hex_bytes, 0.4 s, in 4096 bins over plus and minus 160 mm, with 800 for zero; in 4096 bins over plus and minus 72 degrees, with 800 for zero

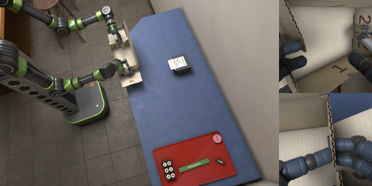R -161 1101 602, 66 73 17, 26 -1 -97, 0, tips 0 2 124, 12 16 128, -12 16 129. L -237 1048 775, 31 76 -58, 9 -63 -77, 58, tips 0 39 138, 12 -39 139, -12 -32 138. Base. Camera 1137, -8 93 34, 100 9 0

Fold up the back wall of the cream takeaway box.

87A7F97BC7F380D7F7FFD8008008008008008008008008007C38797638088117F474B8008008008008077F48007D8807800800800
